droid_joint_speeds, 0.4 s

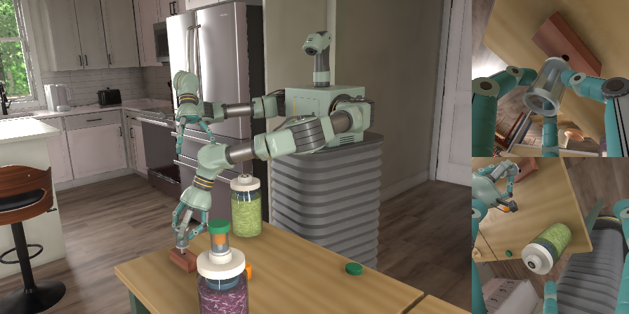R joints 83 27 -54 93 -132 119 -22, 555 -67 309, 15 43 -89, -67 -61 -41, 142, tips 0 -80 147, 69 40 147, -69 40 147. L joints 91 28 -107 77 -125 66 -146, 686 170 99, 43 -4 -90, -90 8 -44, 32, tips 0 22 146, 22 -12 146, -21 -13 146. Torso joints 389. Base. Camera 994 1159 597, -43 -86 -26, -89 46 -5

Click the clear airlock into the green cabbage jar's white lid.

[0.00, 0.00, 0.00, 0.01, 0.00, 0.00, 0.00, 0.00, 0.000, 0.000, 0.000, 0.000, 0.000, 0.000, 0.000, 0.000, 0.000, 0.33, 0.14, 0.05, 0.51, -0.04, 0.38, 0.13, 0.88, 0.000, 0.023, 0.019, 0.025, -0.015, 0.025, -0.024, -0.015, 0.027, 0.001, 0.000, 0.000, 0.000]
